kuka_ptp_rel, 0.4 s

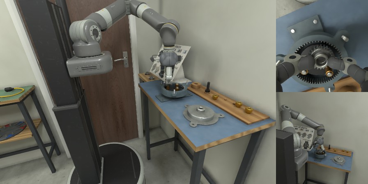R joints -52 64 -74 127 -79 -78 61, 478 -43 89, 1 6 -100, 31 95 6, 21, tips 0 -24 158, 30 99 175, 0 20 160, -30 99 175. Torso joints 863. Camera 176 -758 372, 15 90 -41, 98 -19 -7

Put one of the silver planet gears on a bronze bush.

PTP_REL {A1 1.63, A2 -0.05, A3 1.41, A4 -0.25, A5 0.92, A6 -0.36, A7 -1.59}
GRIP(6.5)
